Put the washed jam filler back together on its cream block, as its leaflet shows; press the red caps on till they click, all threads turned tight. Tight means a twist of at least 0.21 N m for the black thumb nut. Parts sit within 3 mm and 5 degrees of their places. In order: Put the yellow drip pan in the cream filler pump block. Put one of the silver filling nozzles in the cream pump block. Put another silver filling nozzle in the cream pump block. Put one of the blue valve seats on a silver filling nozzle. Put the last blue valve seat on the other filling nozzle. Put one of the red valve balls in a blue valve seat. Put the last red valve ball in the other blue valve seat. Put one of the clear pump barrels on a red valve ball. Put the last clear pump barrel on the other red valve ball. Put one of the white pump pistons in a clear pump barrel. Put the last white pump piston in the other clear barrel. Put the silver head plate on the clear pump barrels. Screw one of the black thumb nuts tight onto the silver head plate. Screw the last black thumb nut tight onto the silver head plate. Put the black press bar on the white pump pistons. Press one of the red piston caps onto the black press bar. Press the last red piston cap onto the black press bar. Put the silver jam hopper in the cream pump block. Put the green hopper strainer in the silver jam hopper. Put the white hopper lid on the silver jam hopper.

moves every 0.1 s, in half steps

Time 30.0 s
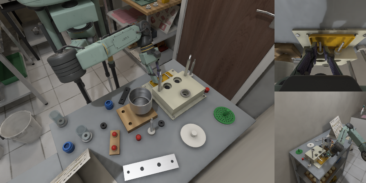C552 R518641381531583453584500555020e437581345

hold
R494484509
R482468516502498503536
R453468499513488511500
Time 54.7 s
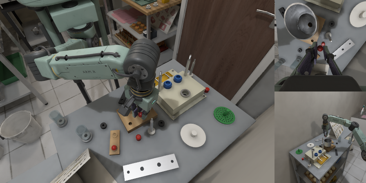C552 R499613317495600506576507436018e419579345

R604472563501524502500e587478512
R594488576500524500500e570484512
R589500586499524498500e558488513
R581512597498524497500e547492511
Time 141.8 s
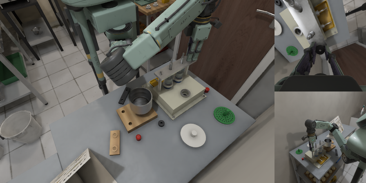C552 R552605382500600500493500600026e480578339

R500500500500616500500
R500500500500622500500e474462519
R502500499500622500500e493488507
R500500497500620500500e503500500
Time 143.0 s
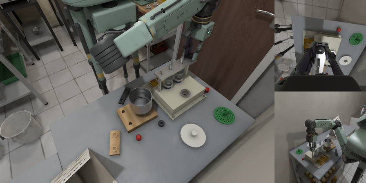C552 R552606382500600500557500418026e475570342

R496500498500622500500e496498501
R496500498500622500500e496498501
R496500498500620503500e498498501
R497500500500620503500e500500500
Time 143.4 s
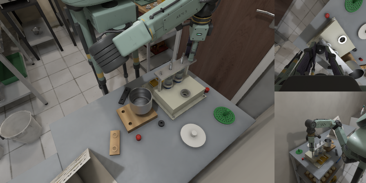C552 R552606382501600500483500402026e474570342

R497500500500620500500e502502499
R497500500500620500500e500504497
R497500500500622500500e503504498
R497500500498622501500e503504498
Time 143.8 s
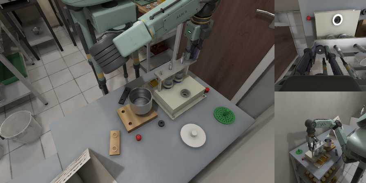C552 R552606382500600500408500460026e475570342

R497500500498618501500e502502499
R497500500501622502500e495490506
R497500500500622500500e485478513
R498500501500612500500e486476515
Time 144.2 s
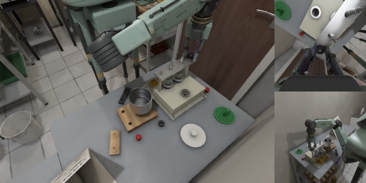C552 R552606382500600500411500545026e473568343

R498500501500572500500
hold
hold
hold
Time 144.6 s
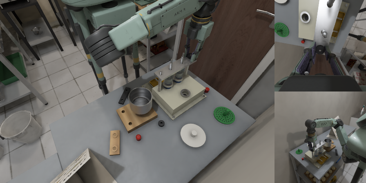C552 R552606382500600500429500571026e472566345

R497500500498450501507
R497500500498402501500
R500500500501378502500
R502500499501380502500e535550477
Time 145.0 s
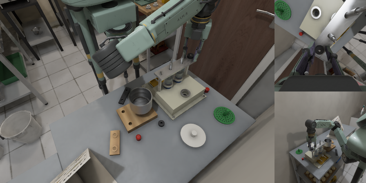C552 R551606382500600500403500522033e478576340

R502500499500380500500e516520491
R500500500500382500500e508510497
R500500500500380500500e506506498
R500500500500378500500e500500500
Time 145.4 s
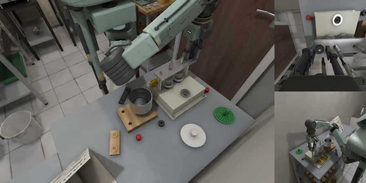C552 R552606381500600500420500439033e480579338

R500500500500380500500e497492502
R500500500500382500500e497494502
R502500499500378500500e504504499
R502500499500380500500e506506498
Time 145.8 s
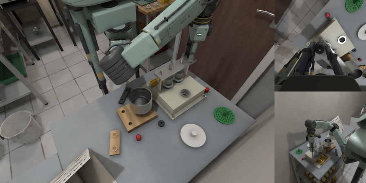C552 R552606381500600500496500400033e480579338

R500500500500380500500e502502499
R501500502500382500500e497494502
R501500502500380500500e495492503
R500500500500380500500e502502499
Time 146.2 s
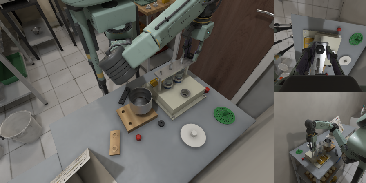C552 R552606381500600500574500433033e480579338

R500500500500378500500e505508497
R500500500500378500500e502504499
R501500502500378500500e497496502
R500500503500380500500e495492503
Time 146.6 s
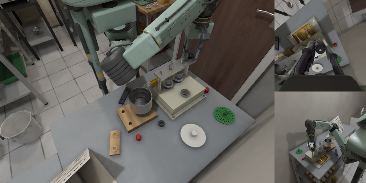C552 R552606382500600500599500515033e481579338

R498500501500380500500e500500500
R500500500500382500500e503504498
R500500500500382500500e502502499
R500500500500380500500e500500500
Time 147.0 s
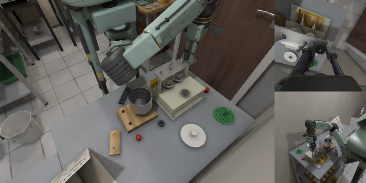C552 R552606382500600500553500585033e481579338

R498500501500378500500e499502498
R500500500501386502491e508514494
R500500500501428502500
R500500500500482500500
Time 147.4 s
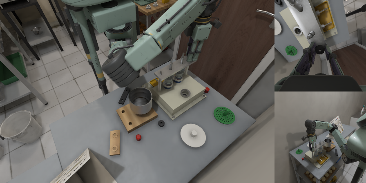C552 R552606382500600500484500599029e483581337

R500500500500546500500e479474508
R500500500500592500500e462448520
R500500500500614500500e457436529
R500500500500618500500e472458520
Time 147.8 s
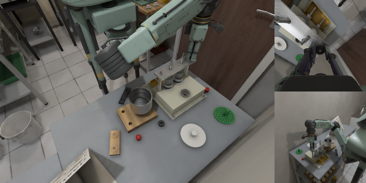C552 R552606382500600500533500594026e477573341

R502500499500622500500e489484508
R500500497500622500500e500500500
R500500497498620501500e502502499
R500500497498622501500e500500500
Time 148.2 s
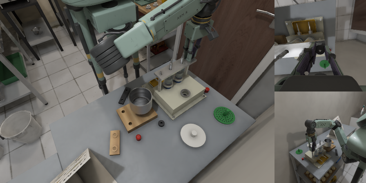C552 R552606382500600501593500536026e475571342

R500500497498624501500e498498501
R499500496498618501500e498498501
R498500497498620501500e496498501
R498500497500622500500e496498501
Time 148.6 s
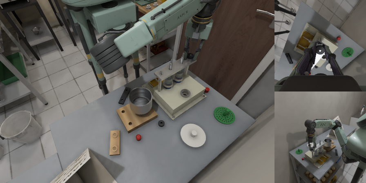C552 R552606382500600500587500450026e475571342

R498500497500622500500e497500500
R496500498498622501500e497500500
R496500498498622501500e498500501
R496500498498620501500e500500500
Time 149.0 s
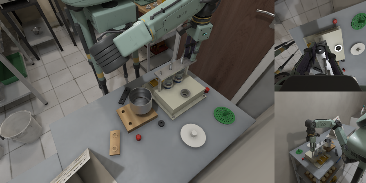C552 R552606382500600500516500401026e475570342

R496500498501618502500e500502497
R496500498501620502500e500504497
R497500500500620500500e502504499
R497500500498618501500e502504499
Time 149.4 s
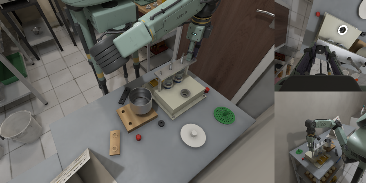C552 R552606382500600500435500424026e475571342

R497500500498622501500e502502499
R497500500501622502500e500500500
R497500500500620500500e495494503
R497500500500620500500e495494503
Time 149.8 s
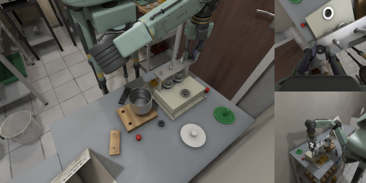C552 R552606382500600500400500502026e474570342

R497500500498620501500e487476512
R498500501501612502500e482466520
R498500501500574500500
R497500500500528500500e496496505
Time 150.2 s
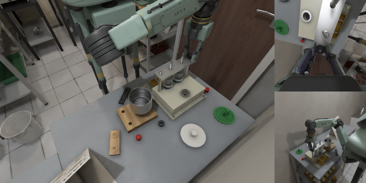C552 R552606382500600500427500569026e471565345

hold
hold
R498500501500452500507
R497500500500404500500
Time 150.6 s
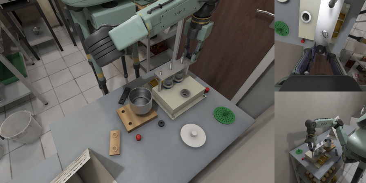C552 R552606382500600500421500562027e473568344

R500500500500382500500
R500502500498382501500e539552475
R501500502498382501500e525530487
R500500500500384500500e510510497
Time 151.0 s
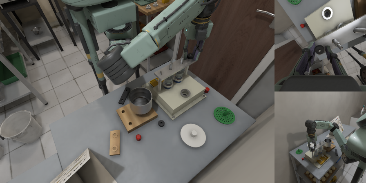C552 R552606382500600500402500482033e480579338

R500500500501382502500e501498502
R500500497500382500500e503502500
R502500499500384500500e504502499
R500500500500382500500e502502499
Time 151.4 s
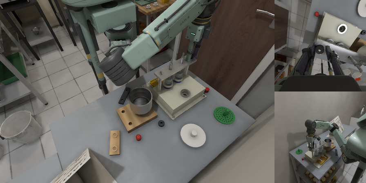C552 R552606381500600500450500413033e480580338

R500500500500386500500e497494502
R500500500500386500500e498496501
R500500500500384500500e500498500
R501500502500384500500e506506498
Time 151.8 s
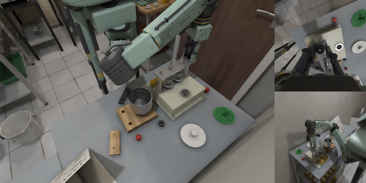C552 R552606381500600500532500405033e480579338

R501500502500386500500e504504499
R500500500500384500500e498496501
R500500500500384500500e492490503
R500500500500382500500e500500500
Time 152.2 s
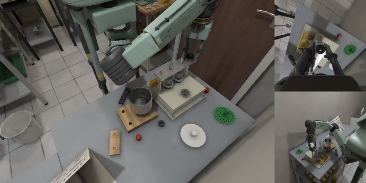C552 R552606382500600500592500461033e480579338

R500500500500384500500e503506498
R500500500502384499500e502504499
R500500503500384500500e500500500
R498500501500384500500e498496501
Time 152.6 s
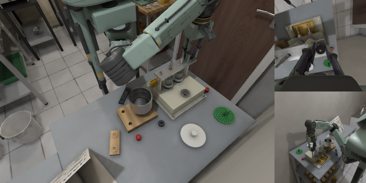C552 R552606382500600500590500543033e481579338

R500500500500382500500e497494502
R500500500500384500500e502504499
R500500500500384500500e500506497
R500500500500392500500e510518493
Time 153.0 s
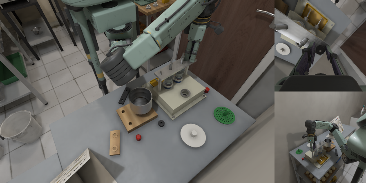C552 R552606382500600500528500596033e481580338

R500500500500430500500
R500500500500474500500
R500500500
hold
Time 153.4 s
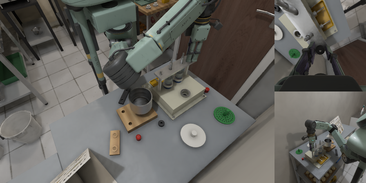C552 R552606382500600500496500600033e483582337

R500500500500500500467
hold
R500500500500510500500
R500500500500550500500e480472510
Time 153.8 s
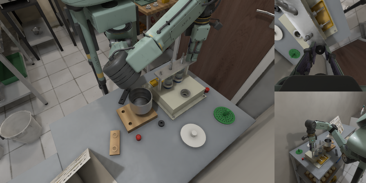C552 R552606382500600500499500600026e483582337

R500500500500590500500e462448520
R502500499500610500500e457436526
R500500497500616500500e469452522
R500500497500618500500e485478510
